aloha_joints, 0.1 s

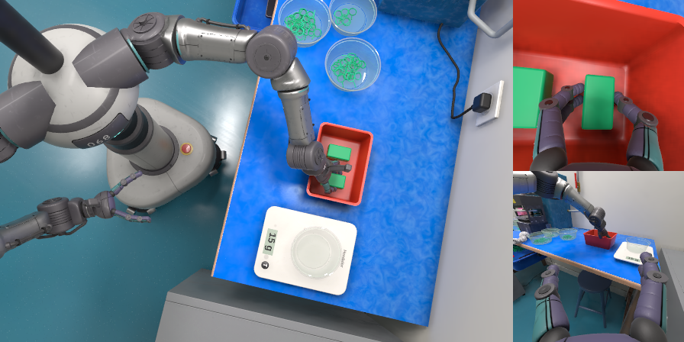R joints 130 29 21 143 -69 55 64, 260 -6 158, 33 94 -7, 94 -32 11, 83, tips 0 -50 96, 8 49 97, -8 49 97. L joints 115 50 32 83 74 42 2, 443 382 25, 44 32 -84, 71 -70 10, 30, tips 0 21 97, 8 -20 97, -8 -20 97. Torso joints 213. Camera 444 152 1056, -11 8 -99, 53 85 1
[2.002, 0.871, 0.559, 1.441, 1.285, 0.734, 0.028, 0.36, 0.000, 0.021, 0.097, 0.008, -0.020, 0.097, -0.008, -0.020, 0.097, 2.274, 0.515, 0.361, 2.502, -1.212, 0.962, 1.111, 1.00, 0.000, -0.050, 0.096, 0.008, 0.049, 0.097, -0.008, 0.049, 0.097, 0.213]

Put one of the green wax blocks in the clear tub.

[2.008, 0.872, 0.560, 1.443, 1.289, 0.738, 0.023, 0.16, 0.000, 0.009, 0.093, 0.008, -0.012, 0.094, -0.008, -0.011, 0.095, 2.274, 0.515, 0.361, 2.502, -1.212, 0.962, 1.111, 1.00, 0.000, -0.050, 0.096, 0.008, 0.049, 0.097, -0.008, 0.049, 0.097, 0.213]
